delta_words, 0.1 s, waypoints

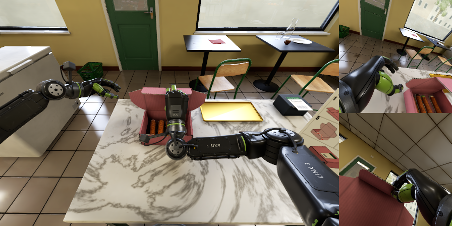R 6 305 437, -1 20 98, 0 -98 20, 0, tips 14 39 124, 23 52 125, 6 52 124, -10 43 56, -22 42 51. L -240 353 505, 81 57 14, 18 -1 -98, 43, tips 15 -17 125, 24 -76 126, 6 -74 125, -10 -40 66, -22 -39 60. Base. Camera 548, 0 69 72, 100 0 0

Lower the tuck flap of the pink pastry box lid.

R left 1 up 4 away 1 tipnear 1 open 2t500497500i500503500m499503500r500500500l502498502 L right 2 near 1 tipaway 0 close 7t500495500i500506500m500504500r500500500l500500500 B500500500
